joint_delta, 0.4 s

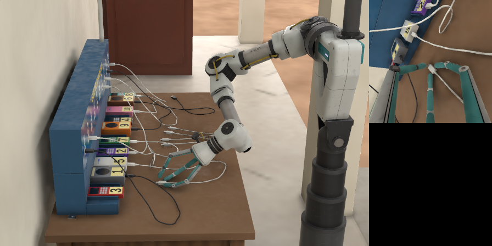R joints 66 24 -117 111 1 -86 -65, 588 3 17, 80 -3 -60, -60 1 -80, 27, tips 0 -20 200, 18 9 199, -18 9 199. Torso joints 381. Base. Camera 664 1859 1052, -7 -91 -40, -100 8 0

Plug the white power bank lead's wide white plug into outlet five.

R500500500499500501500473t500516495i481490493m518491494 B500500500
